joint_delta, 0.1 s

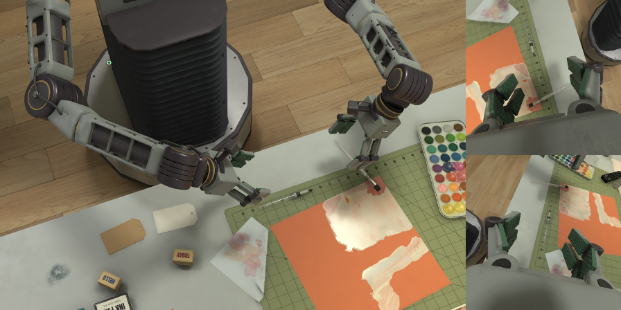R joints 73 19 -54 65 -83 80 -52, 705 24 133, 0 72 -70, 100 0 1, 88. L joints 69 33 -37 64 82 -105 113, 705 264 124, 0 -48 -88, -100 1 -1, 90. Torso joints 133. Camera 1353 -262 1551, -45 17 -88, 35 94 0

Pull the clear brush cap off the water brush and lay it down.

R503511507515509512512524 L505508506506506486504521
